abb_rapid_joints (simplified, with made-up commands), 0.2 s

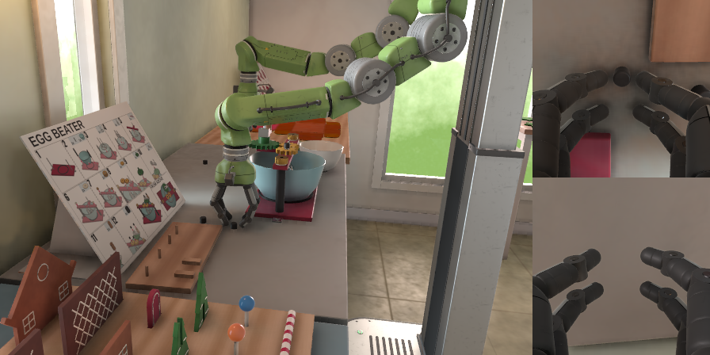R joints 6 19 29 52 137 124 48, 591 -248 951, 0 0 -100, 12 99 0, 35, tips 18 -26 146, 18 26 147, -18 26 147, -18 -26 147. L joints 15 0 44 37 150 98 -44, 508 310 838, 0 0 -100, 100 1 0, 24, tips 18 20 147, 18 -20 147, -18 -20 146, -18 20 147. Torso joints 847. Base. Camera 289 1304 1269, 14 -94 -31, -99 -16 3
T_ROB_R: MoveAbsJ [5.6,18.8,28.9,52.2,136.8,123.8,48.0], v10, fine, tool0;
T_ROB_R: g_MoveTo 35.3;
T_ROB_R: Set_thumb [18.3,-25.7,146.4];
T_ROB_R: Set_index [18.4,25.6,146.6];
T_ROB_R: Set_middle [-18.4,26.3,146.5];
T_ROB_R: Set_ring [-18.4,-26.3,146.6];
T_ROB_L: MoveAbsJ [14.8,0.0,44.3,37.5,150.0,98.3,-44.2], v10, fine, tool0;
T_ROB_L: g_MoveTo 24.3;
T_ROB_L: Set_thumb [18.2,20.2,146.6];
T_ROB_L: Set_index [18.4,-20.2,146.7];
T_ROB_L: Set_middle [-18.4,-19.8,146.5];
T_ROB_L: Set_ring [-18.4,19.9,146.8];
Set_torso [846.9];
Set_base [0.0,0.0,0.0];

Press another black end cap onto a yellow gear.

T_ROB_R: g_MoveTo 35.0;
T_ROB_R: Set_thumb [18.3,-25.6,146.4];
T_ROB_R: Set_index [18.4,25.2,146.6];
T_ROB_R: Set_middle [-18.4,25.8,146.5];
T_ROB_R: Set_ring [-18.4,-26.0,146.6];
T_ROB_L: MoveAbsJ [14.8,0.1,43.9,37.5,150.2,97.7,-44.0], v20, fine, tool0;
T_ROB_L: Set_index [18.4,-20.0,146.8];
T_ROB_L: Set_middle [-18.4,-19.6,146.5];
T_ROB_L: Set_ring [-18.4,19.8,146.8];
Set_base [0.1,-0.1,0.0];
